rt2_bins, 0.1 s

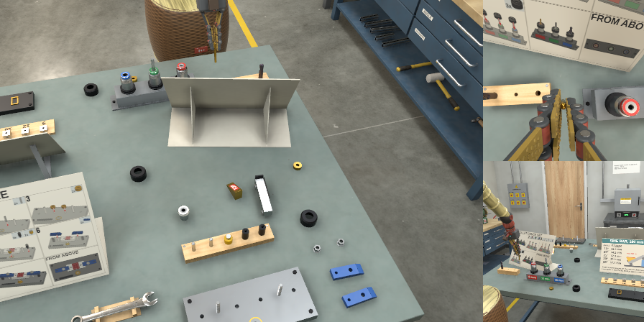R 531 -47 200, 30 -3 -95, -9 -100 0, 6. Base. Camera 1791 -471 1146, -59 26 -76, 36 93 4

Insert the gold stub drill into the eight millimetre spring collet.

0 124 110 134 127 128 119 254 128 128 128
